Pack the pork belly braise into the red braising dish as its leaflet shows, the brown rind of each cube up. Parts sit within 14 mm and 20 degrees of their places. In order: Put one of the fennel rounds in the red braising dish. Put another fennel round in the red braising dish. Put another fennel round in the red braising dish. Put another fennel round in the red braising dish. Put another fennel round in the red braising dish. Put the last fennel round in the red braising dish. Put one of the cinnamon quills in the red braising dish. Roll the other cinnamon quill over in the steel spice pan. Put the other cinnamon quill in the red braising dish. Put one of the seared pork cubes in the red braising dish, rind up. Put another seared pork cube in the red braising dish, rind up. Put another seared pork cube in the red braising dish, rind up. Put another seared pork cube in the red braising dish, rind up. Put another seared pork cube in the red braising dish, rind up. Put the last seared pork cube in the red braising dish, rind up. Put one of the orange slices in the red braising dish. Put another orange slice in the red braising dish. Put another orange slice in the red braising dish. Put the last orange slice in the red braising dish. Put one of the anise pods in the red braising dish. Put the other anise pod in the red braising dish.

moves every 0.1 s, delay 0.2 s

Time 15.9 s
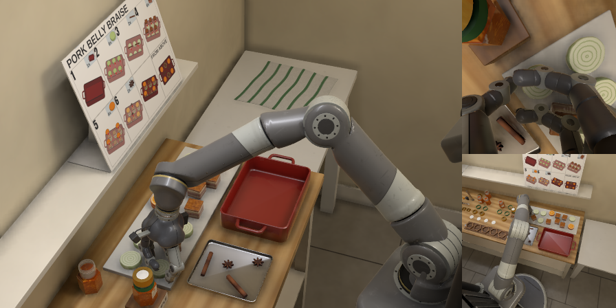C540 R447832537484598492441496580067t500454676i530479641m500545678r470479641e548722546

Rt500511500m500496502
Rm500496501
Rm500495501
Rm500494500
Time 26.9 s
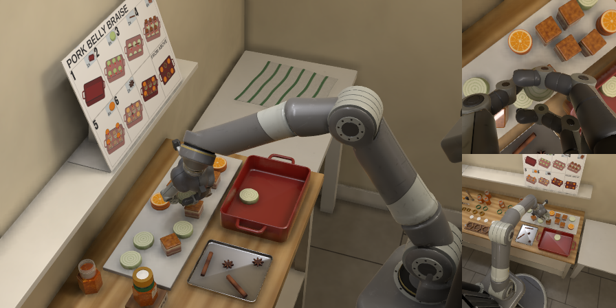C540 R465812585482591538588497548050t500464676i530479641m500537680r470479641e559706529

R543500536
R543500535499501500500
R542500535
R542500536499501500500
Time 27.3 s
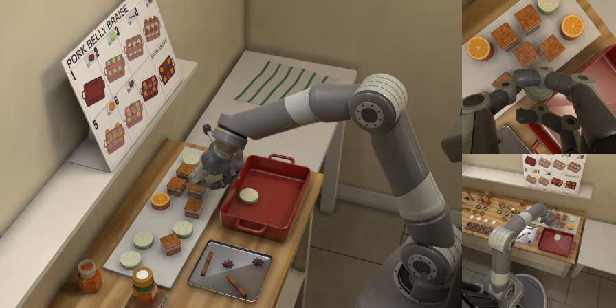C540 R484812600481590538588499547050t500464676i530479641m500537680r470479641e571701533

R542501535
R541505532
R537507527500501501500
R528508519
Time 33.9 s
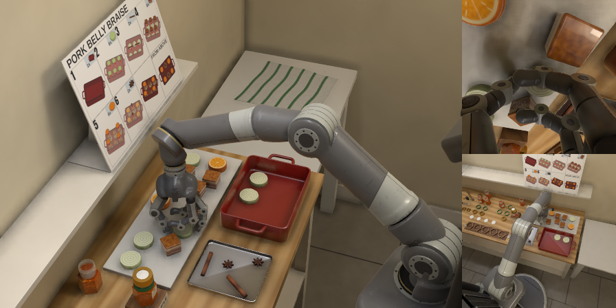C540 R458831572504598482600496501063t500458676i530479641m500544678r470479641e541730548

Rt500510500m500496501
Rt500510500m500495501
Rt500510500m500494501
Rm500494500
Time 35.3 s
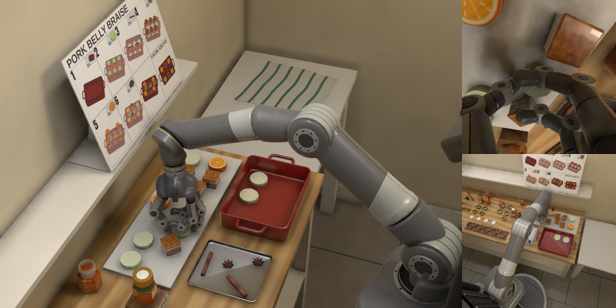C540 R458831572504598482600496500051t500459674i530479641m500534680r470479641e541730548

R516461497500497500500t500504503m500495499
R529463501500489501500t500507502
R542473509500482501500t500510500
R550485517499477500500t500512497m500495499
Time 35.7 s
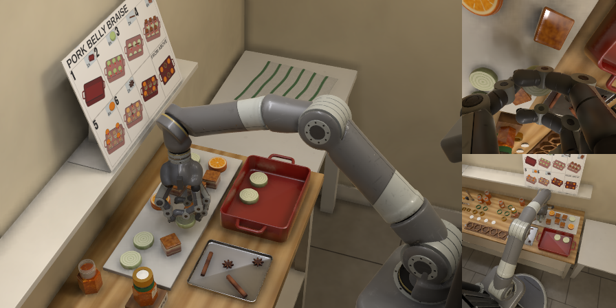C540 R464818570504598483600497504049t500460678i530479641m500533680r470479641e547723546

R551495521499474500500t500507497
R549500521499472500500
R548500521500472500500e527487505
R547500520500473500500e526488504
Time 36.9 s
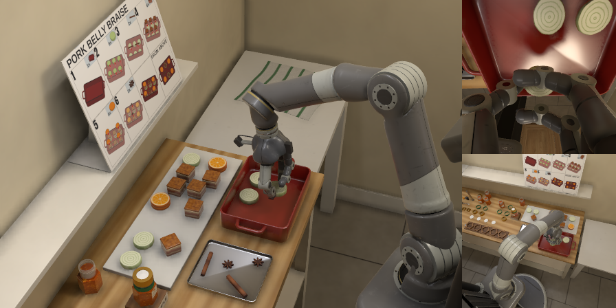C540 R527815595515599493539500592048t500464677i530479641m500536680r470479641e583701546

R503501501500499499500
hold
hold
R500508499
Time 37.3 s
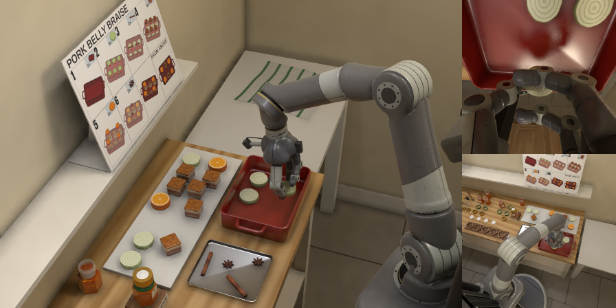C540 R531816597516598494533501594048t500464677i530479641m500536680r470479641e586700545

R500517499501501500500
R501524499
R500527500
R500523500
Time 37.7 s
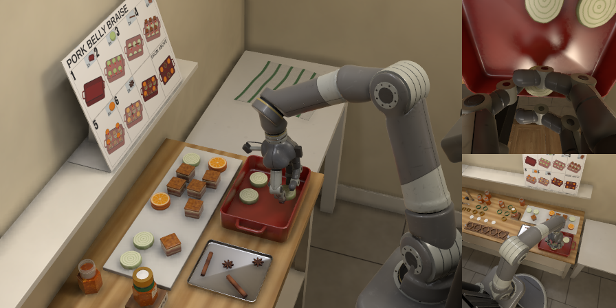C540 R532822596516598494534500594048t500464677i530479641m500536680r470479641e585701546

R500518500
R500513500
R500510500
R500505500
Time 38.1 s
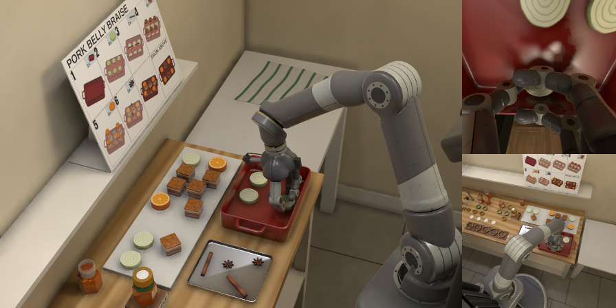C540 R532831596516598494534500594048t500464677i530479641m500536680r470479641e582704550

hold
hold
Rt500489500m500507500
Rm500508500
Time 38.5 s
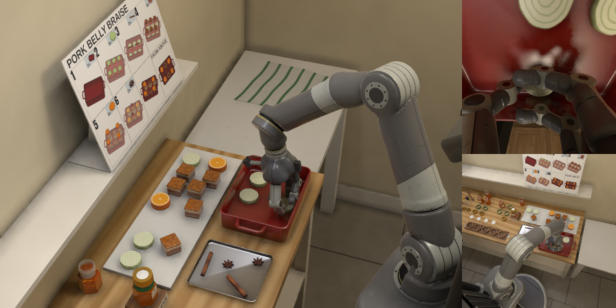C540 R532833596516599494534500594048t500464677i530479641m500536680r470479641e581705551

Rt500488500
Rm500506499
Rt500498500m500503499
Rt500501499
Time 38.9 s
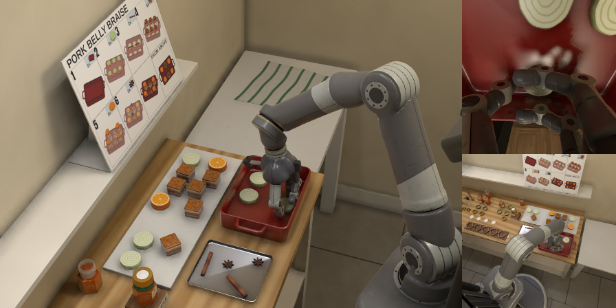C540 R531833596516599494534500594065t500454677i530479641m500543680r470479641e581704551

Rt500502500m500500499
Rm500500499
Rt500502500m500500499
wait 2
R500490500
R500478500
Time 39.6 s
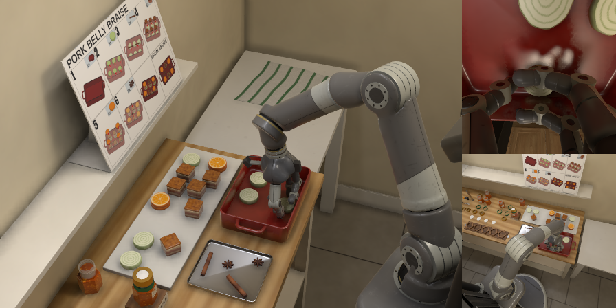C540 R531833596516599494534500594066t500455676i530479641m500544678r470479641e581704551

R498464502500499501500
R494458506500497502500
R482466517502494505500
R468480529503490508500e499506512
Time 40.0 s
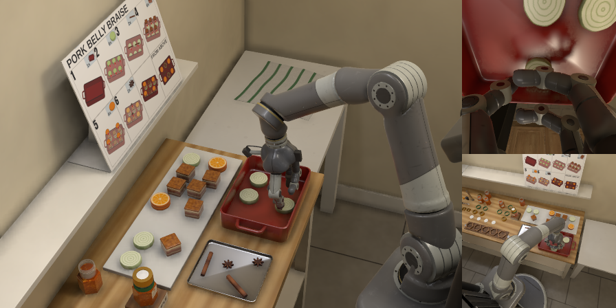C540 R531821597515599495533500594066t500455676i530479641m500544678r470479641e584702547

R461493536503486510500
R460499539503485512500
R460500539503484514500
R460500539502483515500
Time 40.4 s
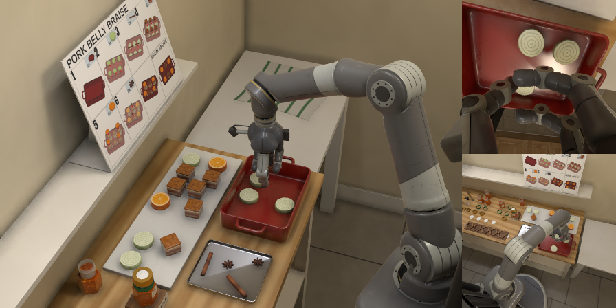C540 R517814610503600501517499599066t500455676i530479641m500544678r470479641e584703550

R460501539501483515500
R460501540501483516500e500530538
R459502540500483516500e499537541
R460503540499485515500
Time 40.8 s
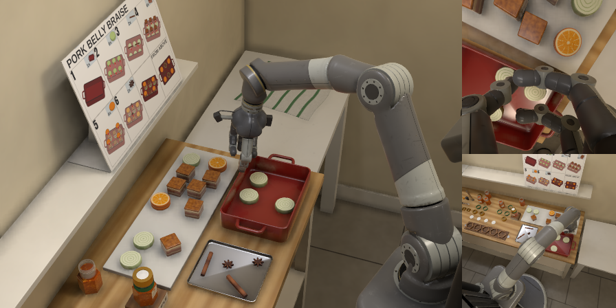C540 R499813627482598500492498600066t500455676i530479641m500544678r470479641e582712563

R462507537499487513500
R466512532499489510500
R474513525499492508500
R482512517499495505500
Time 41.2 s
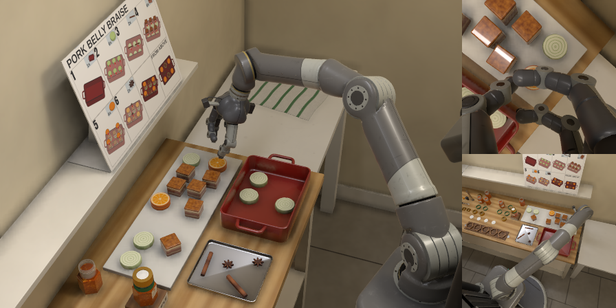C540 R482815644465593492470497595066t500455676i530479641m500544678r470479641e577731580

R491507509500498503500
hold
hold
hold
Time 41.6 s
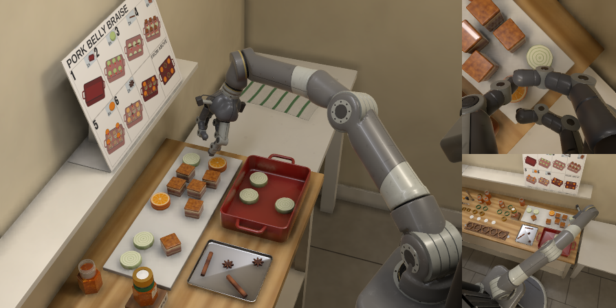C540 R475819650460591488464497593066t500455676i530479641m500544678r470479641e570746586

R492503497
R485508494
R478514492
R476517491500500501500
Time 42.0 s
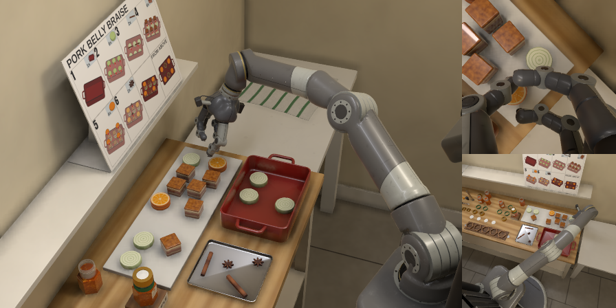C540 R473820649459591488465496593066t500455676i530479641m500544678r470479641e570747586

R480518493
R488517496
R494515498
R498512499
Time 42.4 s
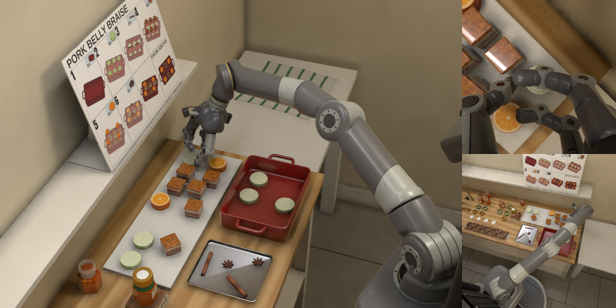C540 R464827646459590488465496593066t500455676i530479641m500544678r470479641e563753586

R499507499
R500502500
hold
hold
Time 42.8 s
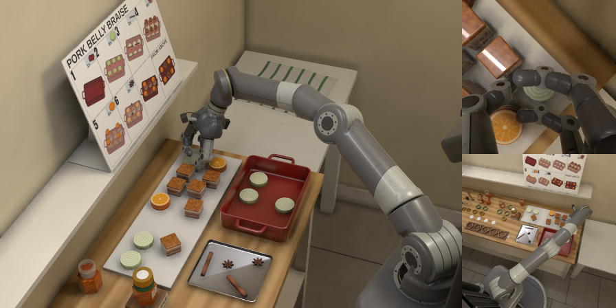C540 R463831645459590488465496593066t500455676i530479641m500544678r470479641e562755586

Rm500494501
Rt500511499m500496501
Rt500512499m500496501
Rm500495501
Rm500495501
Rt500504500m500494500
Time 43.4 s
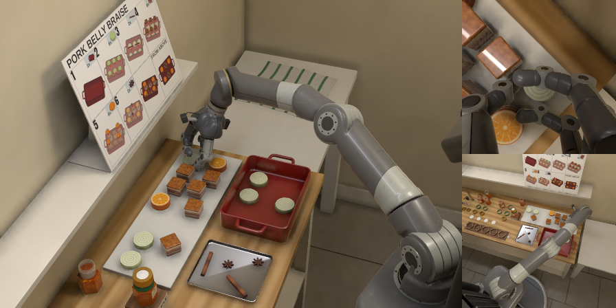C540 R463831645459590488465496594056t500461676i530479641m500541679r470479641e562755586

Rm500493500
hold
hold
R501492500
R505482499
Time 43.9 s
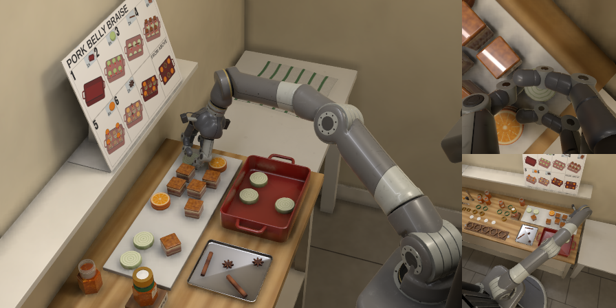C540 R463831645459590488465496593049t500465676i530479641m500537681r470479641e562755586

R514471496
R523465491
R529465482e534455493
R533470473499500499500e539452488
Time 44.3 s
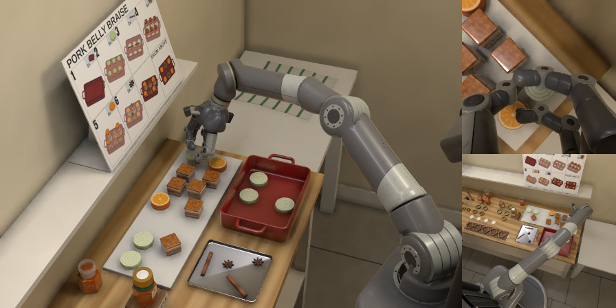C540 R467823644458590489465495594049t500465676i530479641m500537681r470479641e565749585

R531482462
R526493453498500499500
R523499448498501499500
R524499447498501499500
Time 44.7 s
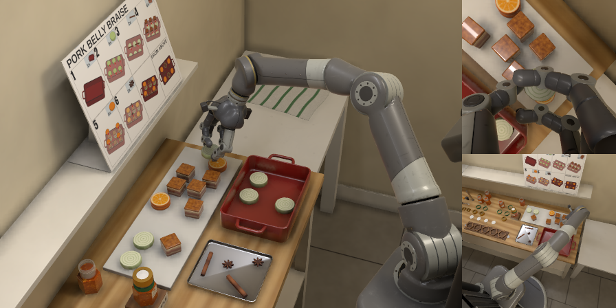C540 R480812630459590489465496594048t500465676i530479641m500537681r470479641e581728579

R525499446
R524500447498500499500
R524504450
R523507454498500499500e517482476
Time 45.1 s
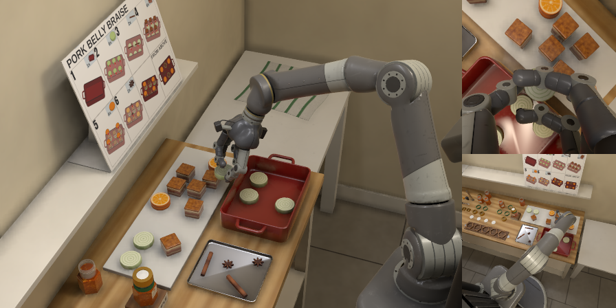C540 R491812607459590488467497594048t500465676i530479641m500537681r470479641e593711566

R520508465
R514508477
R507506488
R502502496499500500500
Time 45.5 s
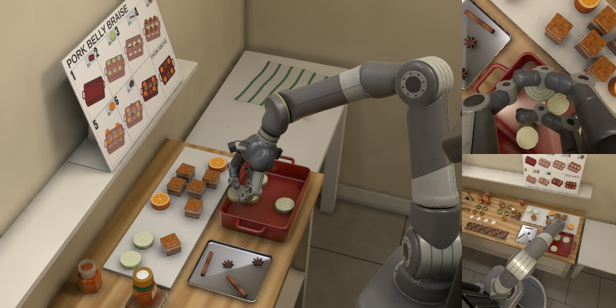C540 R500815589459591487467499594048t500465676i530479641m500537681r470479641e600702555

hold
hold
R501508501499500499500
R501517501
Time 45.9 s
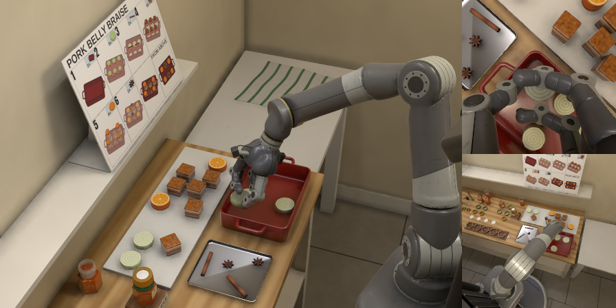C540 R501816587459590486467499594048t500465676i530479641m500537681r470479641e601701553

R500524501
R500527500
R501524499
R501518499
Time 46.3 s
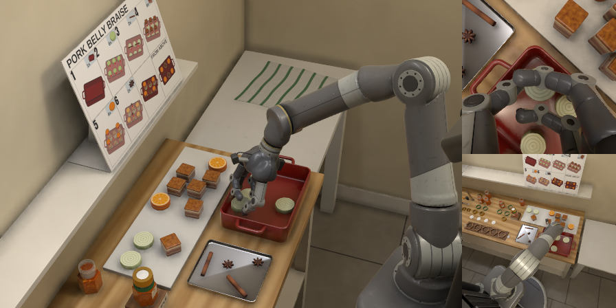C540 R501824587460591485467501594048t500465676i530479641m500537681r470479641e599704557

R500513499
R500510500
hold
R500501500
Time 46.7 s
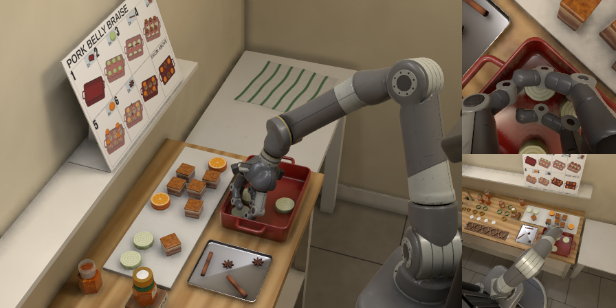C540 R501832587460591485467501594048t500465676i530479641m500537681r470479641e597707562

R500500500
hold
R500500500500500499500t500489500m500507500
Rm500508500
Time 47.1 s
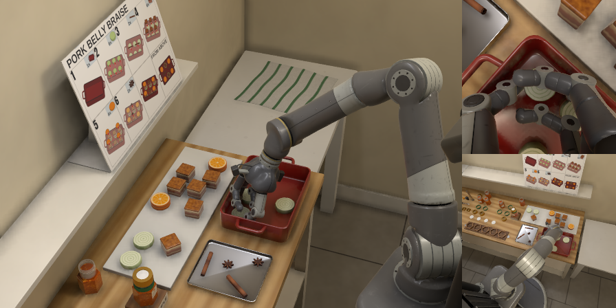C540 R501833587460591486467500594048t500465676i530479641m500537681r470479641e597708563

Rt500488500m500508500
Rm500505499
Rt500498500
Rt500501500m500500499
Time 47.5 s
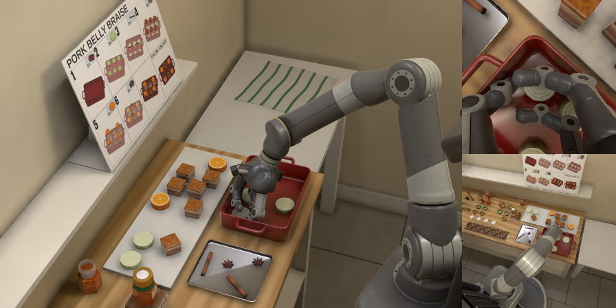C540 R501833587461591486467501594066t500455676i530479641m500544681r470479641e597708563

Rt500503500m500499499
Rt500504500
Rt500502500
Rt500500499m500500499
Rt500499500
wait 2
R500490500
R500479500
R499466499
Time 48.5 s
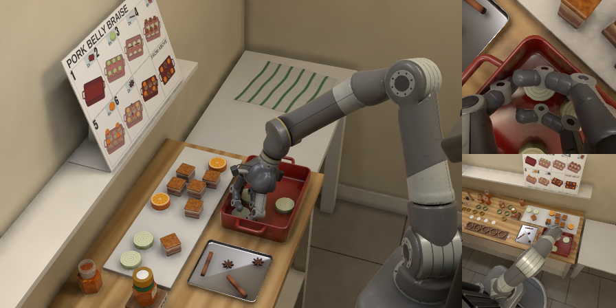C540 R501833587461591486467501594065t500456676i530479641m500544678r470479641e597708563

R494460497500499500500
R479467490500496500500e497494490
R463478481500493500500
R455491477500492500500
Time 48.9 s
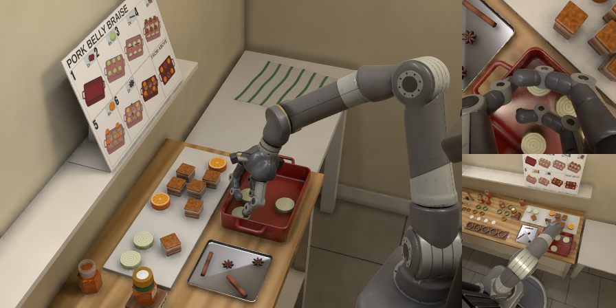C540 R500820586461591486467500594065t500455676i530479641m500544678r470479641e599702555

R453498474501491501500
R453500474501490501500
R452500475501490501500
R452500475501490501500
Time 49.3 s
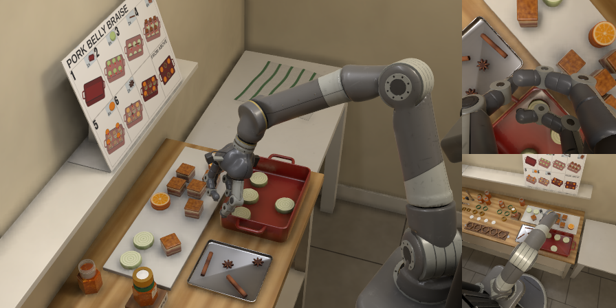C540 R482814577463591482456500590065t500455676i530479641m500544678r470479641e589705557

R452500474501490501500
R452501474501491501500
R453503475501492502500e464523503
R457506477501493502500
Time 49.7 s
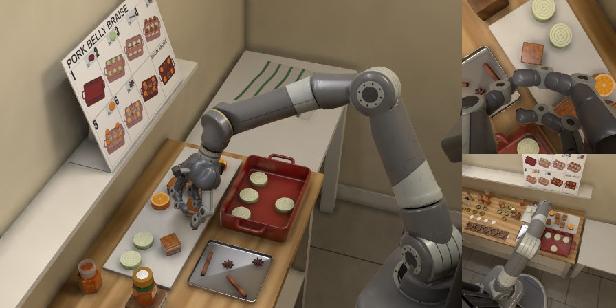C540 R461814566465591477442499582065t500455676i530479641m500544678r470479641e573713560

R462510479500494501500
R471511484500495501500
R481510490
R492504496
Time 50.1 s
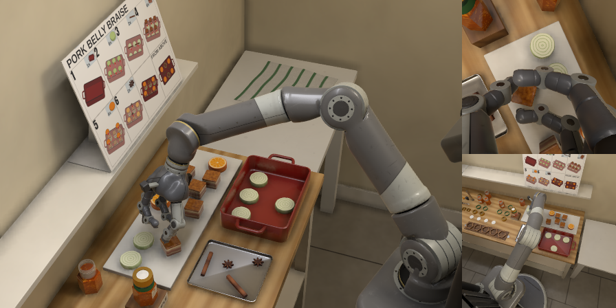C540 R442817555468591474433498574065t500455676i530479641m500544678r470479641e557724560

hold
hold
hold
R495504495
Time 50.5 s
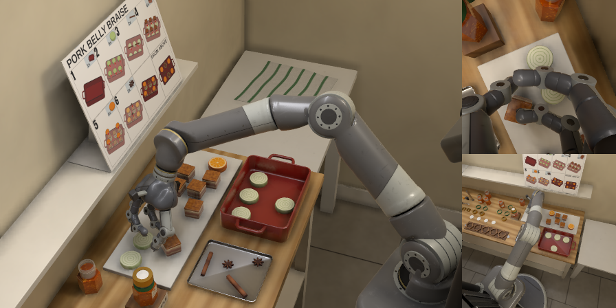C540 R437819553468591473432497573065t500455676i530479641m500544678r470479641e552727559

R488508490501499501500
R483513485
R481516483
R485518486
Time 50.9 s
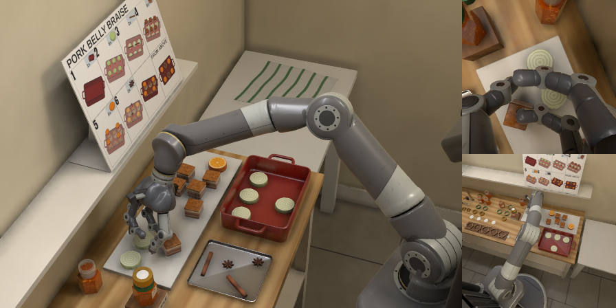C540 R434821551467591473431496572065t500455676i530479641m500544678r470479641e550729558

R491517491
R496514496
R499512499
R500507500
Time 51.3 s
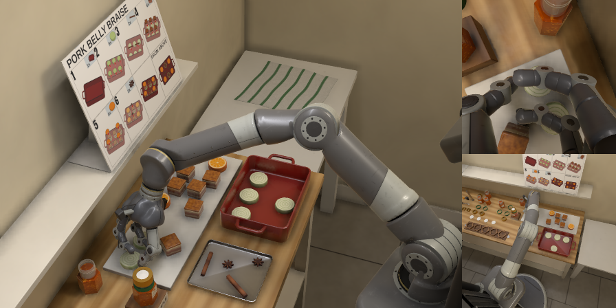C540 R428829545467591474431496572065t500455676i530479641m500544678r470479641e544734556

hold
hold
Rm500495501
Rt500510500m500496501
Rm500496501
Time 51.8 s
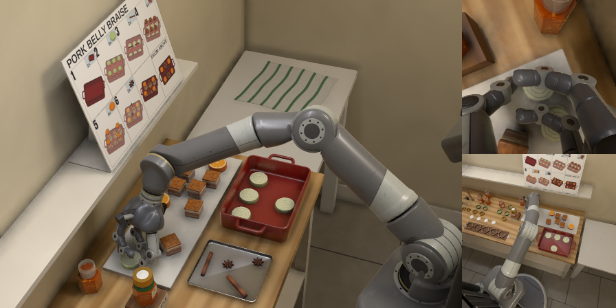C540 R427831544467591473431496572065t500456676i530479641m500544678r470479641e543736556

Rt500510500m500495501
Rm500495501
Rm500494501
Rm500493500
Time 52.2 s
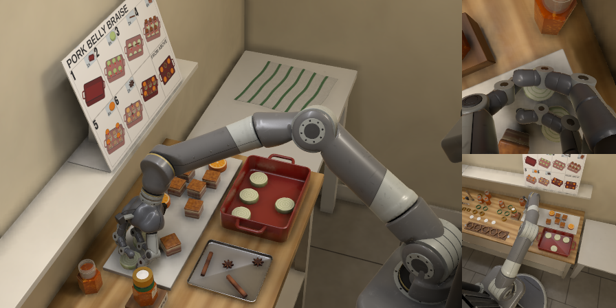C540 R427831544467591473431496572054t500462676i530479641m500540679r470479641e543736556

Rm500493499
Rm500494499
Rm500495499
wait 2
R501494500
R504485499
R511473496t500504499
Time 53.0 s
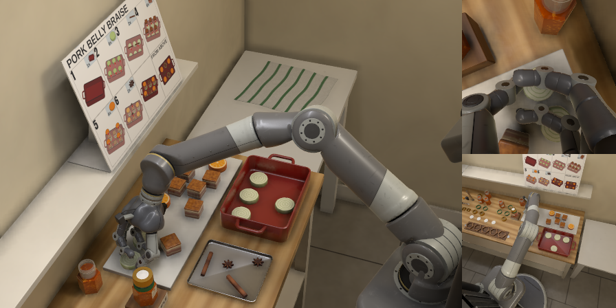C540 R427831544467591473431496572049t500463676i530479641m500536680r470479641e543736556

R521466494500499500500t500506499
R532464496500493500500t500507499e530473504
R541469500500487500500e534477510
R547481511499483499500m500494499
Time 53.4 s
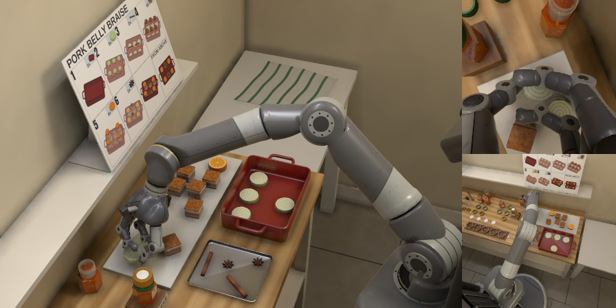C540 R432821543467590474431496572049t500464676i530479641m500536680r470479641e549727555

R550492519499481498500t500505500
R550498524499479498500
R550500525499477498500
R550501526499476498500
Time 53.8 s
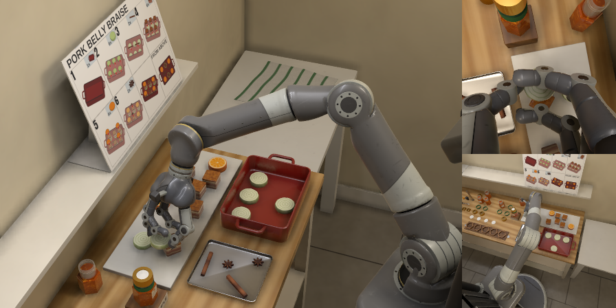C540 R452812546474591467416495554048t500466676i530479641m500537680r470479641e564719560

R550501526499476498500
R551500525499475498500e521504516
R551500525499475498500
R550500526499476498500
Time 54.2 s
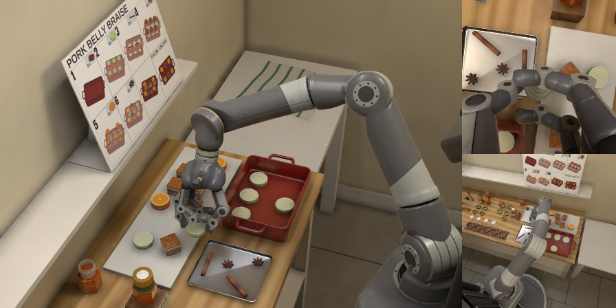C540 R474812557487591460403496523048t500466677i530479641m500537680r470479641e575718567

R550500525500476498500
R550501524500477498500
R550501524500479498500
R548505522500482497500
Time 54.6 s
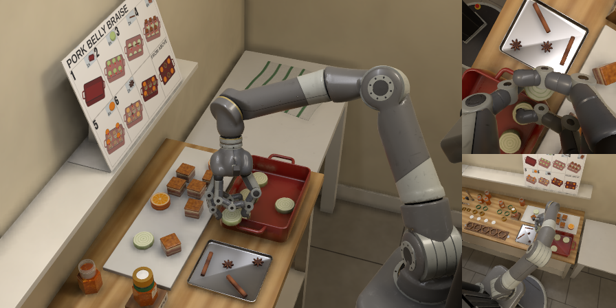C540 R497812568503591459401497486048t500466677i530479641m500537680r470479641e585718571

R543508519500485498500e516498504
R533509514500489498500e513500504
R523508510500493498500
R511505504500496499500
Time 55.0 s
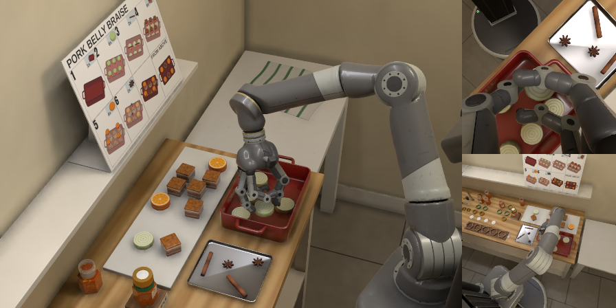C540 R518814577515591461408499460048t500466677i530479641m500537680r470479641e593716572

hold
hold
R500500500
R500501500
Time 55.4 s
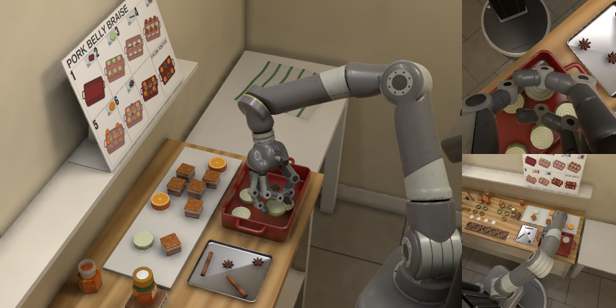C540 R524816580519591463411499454048t500466677i530479641m500537680r470479641e596716572

R501507500
R502516500500500499500
R502524501
R500528501
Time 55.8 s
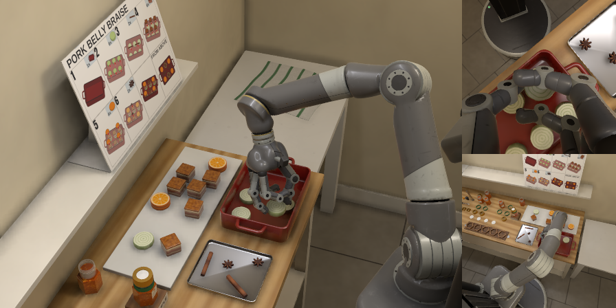C540 R524818580519591463411500454048t500466677i530479641m500537680r470479641e596716573

R500523500
R501517500
R500513500
R500511500
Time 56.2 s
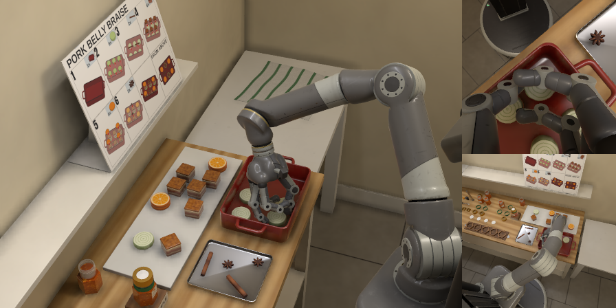C540 R525828580520590462411501454048t500466677i530479641m500537680r470479641e593721577

R500506500
hold
hold
hold
